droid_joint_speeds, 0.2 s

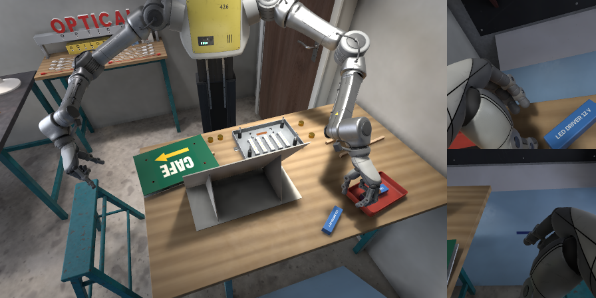R joints 1 63 -5 91 92 -47 10, 560 -526 98, 4 57 -82, 99 -11 -3, 71, tips 9 -9 133, 17 109 135, 7 47 80, -11 43 71. L joints 56 55 -81 74 38 -37 97, 799 383 92, 15 -25 -96, -87 -49 -1, 42, tips 14 -22 134, 26 -79 136, 7 -80 136, -11 -43 71. Torso joints 830. Base. Camera 1213 -81 819, -70 5 -71, 12 99 -4

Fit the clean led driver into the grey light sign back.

[0.00, 0.00, -0.01, -0.01, 0.00, 0.00, 0.00, 0.32, 0.000, 0.000, 0.000, 0.000, 0.000, 0.000, 0.000, 0.000, 0.000, 0.000, 0.000, 0.000, -0.12, -0.37, 0.20, -0.23, -0.30, -0.01, 0.49, 0.60, 0.000, 0.000, 0.000, 0.000, 0.000, 0.000, 0.000, 0.000, 0.000, 0.000, 0.000, 0.000, 0.002, 0.000, 0.000, 0.00]
